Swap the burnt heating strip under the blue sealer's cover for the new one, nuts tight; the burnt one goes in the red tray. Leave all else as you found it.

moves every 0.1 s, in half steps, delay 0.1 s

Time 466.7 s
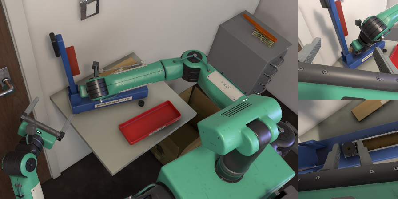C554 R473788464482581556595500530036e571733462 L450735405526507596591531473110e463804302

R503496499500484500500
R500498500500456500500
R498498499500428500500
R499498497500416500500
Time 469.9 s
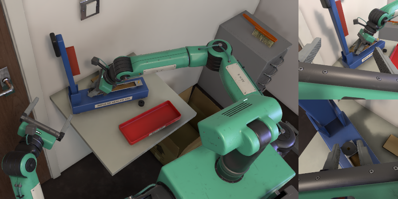C554 R473788463442581509515500599036e596731476 L450735405526507596591531473110e464804301

R502496504500596500500
R504496505502600501500e413486457
R507498504502602501500
R508496503500584500485
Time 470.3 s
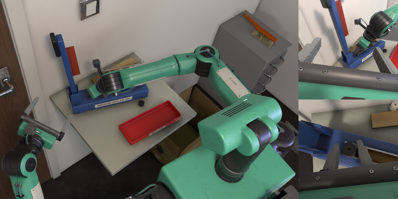C554 R473788464462581544576500565036e582732469 L450736405526507596591531473110e463805301

hold
R506498499501492498500
R501498496501448498500
R501498496500422500500
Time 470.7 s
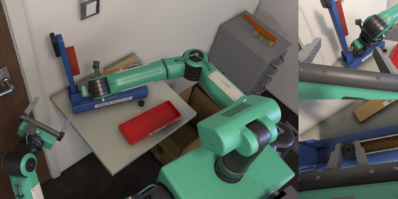C554 R473788465478581554593500538026e574732464 L450736405526507596591531473110e463805302

R501498496498414499500
R501498496499412497490
R502498494501412498500e559498527
R503500495500416500500
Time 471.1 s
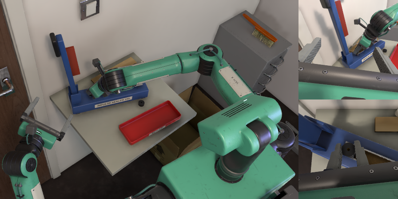C554 R473788464450581531553500585026e589733473 L450735405526507596591531473110e463805302

R503500495501420498500e528494512
R503500495498422499500
R505500496498424499500
R505498496499426502500
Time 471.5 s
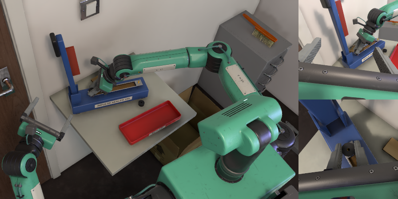C554 R472788463442581496494500600026e597732476 L450736404526507596591531474110e463805301

R505498496500422500500
R507496497500416500500
R507494497500414500500
R508494498500416500500
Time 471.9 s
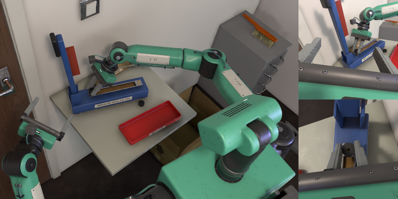C554 R473788462454581463438500578026e591740473 L450735405526507596591531473110e463805301

R507492500500440500500
R504494501500476500500
R504496501502496501500
R504496501502500501500
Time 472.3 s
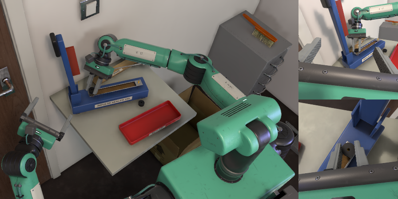C554 R473787461474580447411501545026e578741466 L450736405526507596591531473110e463805301

hold
R503490502
R503482502
R504476501501504498500
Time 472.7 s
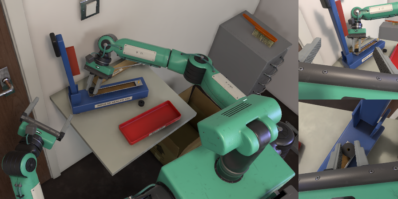C554 R473787461474580447410500545026e578740466 L450735405526507596591531473110e463805301

R505474496501508498500
R508482481502522501500
R512492467502544501500
R516496458499556502500
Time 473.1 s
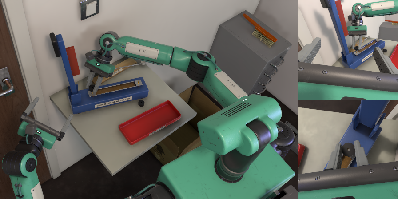C554 R474782460470581450415500552026e583738469 L450736405526507596591531473110e463805301

R517496456499558502500
R517496456500558500500
R518498459498558499500
R518500459497558501500
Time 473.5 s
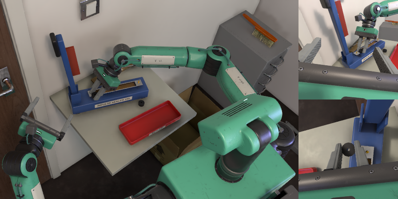C554 R477782451451581468445499584026e597735476 L450735405526507596591531473110e463805301

R518502462499558502500
R519518467500554500500
R515540474501550498500
R509564487500542500500
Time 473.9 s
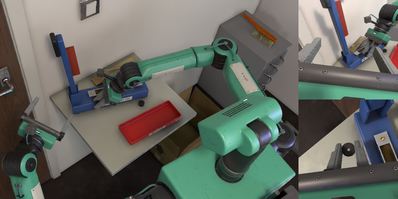C554 R481784442442581491485500599026e600728477 L450735405526507596591531473110e463805301

R506584499500530500500
R503580502500520500500
R503562502499516502500
R503540502499510502500
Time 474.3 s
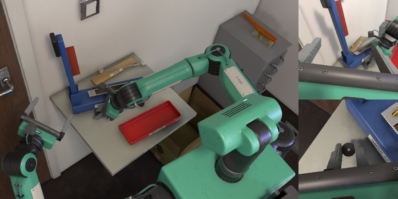C554 R482800440442581505509500600026e597737476 L450736405526507596591531473110e463805302

R503524499500504500500
R503512499e492500497
Re494494498
hold
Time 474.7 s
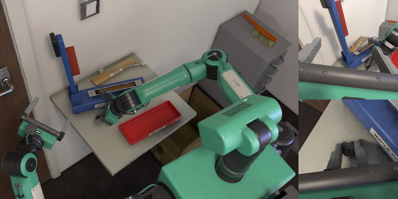C554 R482807441442581508514500599026e596741475 L450735405526507596591531473110e463805301

hold
R502500501500500500515
hold
hold
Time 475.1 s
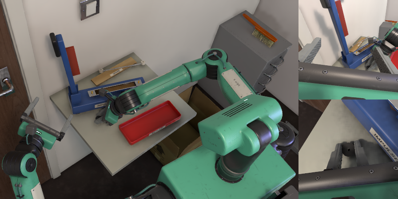C554 R482807441442581508514500599029e596740475 L450736405526507596591531473110e463804301

hold
hold
R503484499
R503468499
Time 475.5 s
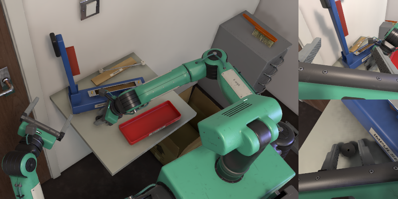C554 R482807441442581508514500599041e596741475 L450735405526507596591531473110e463804301

R503442499
R503418499
R511406505
R524404511501498503500e530444513
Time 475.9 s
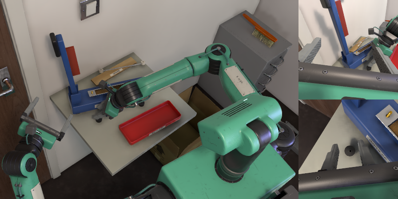C554 R482793441442581508514500599041e597734476 L450735405526507596591531473110e463804301

R546422528501496506500e560456518
R568452545502494508497e588482523
R582478554499494512500e608502521
R586490555499494512500e617506515
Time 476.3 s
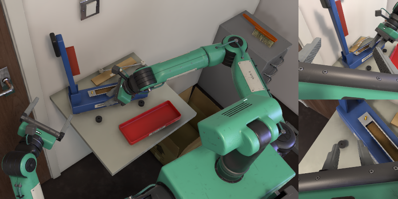C554 R493778449438578507511500599038e610725480 L450735405526507596591531473110e463804301

R586498555502494511500e617508508
R585498556502494511500e617510501
R585496556499494512500e615508493
R586496555499494512500e615506485
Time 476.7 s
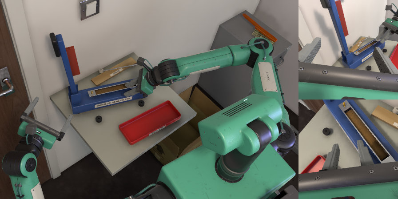C554 R512778462431572504506500600038e637727482 L450735405526507596591531473110e463804301

R586498555501494510500e610504479
R586498555501494510497e607504473
R584496554499494512500e599506467
R584496554499494512500e594506464
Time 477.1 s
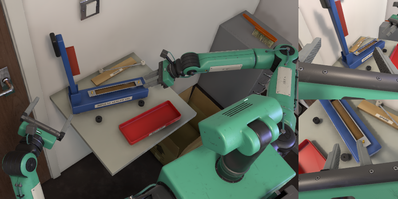C554 R531777474425566501502500600035e662728477 L450735405526507596591531473110e463805301

R583496553499494512500
R577496551501494510500
R562496541500494507500
R543498526501496506500
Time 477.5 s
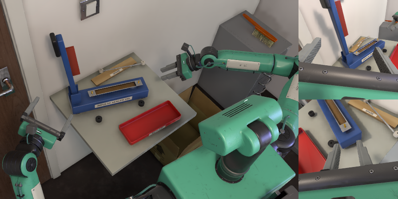C554 R549777486419559498498500600035e682730468 L450735405526507596591531473110e463805302

R523498513501498503500
hold
hold
hold
hold
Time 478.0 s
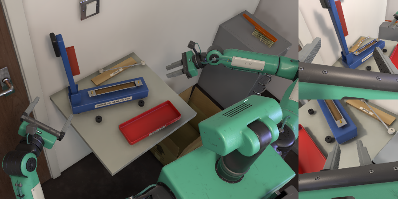C554 R553777489418558497496500600035e687732465 L450735405526507596591531473110e463805302

hold
R499500497
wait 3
L503498499
L508498503501502506500
